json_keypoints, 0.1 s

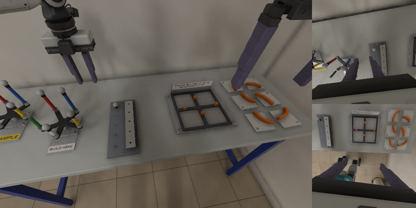R 360 -254 334, 0 0 -100, 0 -100 0, 128. L 572 228 188, 0 0 -100, 10 -100 0, 42. Base. Camera 148 -5 515, 66 -4 -75, -6 -100 0
{"right": {"points": [359.5, -254.2, 453.8, 359.7, -180.2, 333.8, 359.5, -328.2, 333.8]}, "left": {"points": [572.3, 227.3, 307.6, 574.8, 197.0, 187.5, 568.9, 258.2, 187.7]}, "base": [0.0, 0.0, 0.000]}

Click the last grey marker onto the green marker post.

{"right": {"points": [359.7, -254.1, 453.6, 359.9, -180.1, 333.7, 359.7, -328.1, 333.6]}, "left": {"points": [577.9, 193.4, 276.6, 580.8, 162.6, 156.6, 574.8, 223.9, 156.5]}, "base": [-0.1, 0.0, 0.000]}
